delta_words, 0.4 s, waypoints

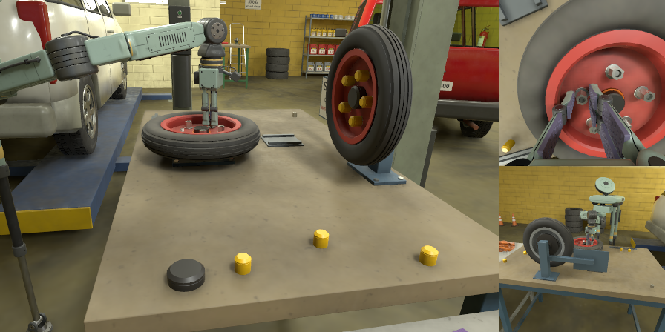R -104 257 1068, 0 100 0, -15 0 -99, 24. Base. Camera 357, 1 35 93, 100 -3 0

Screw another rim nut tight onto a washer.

R right 0 ccw 49 B500500500
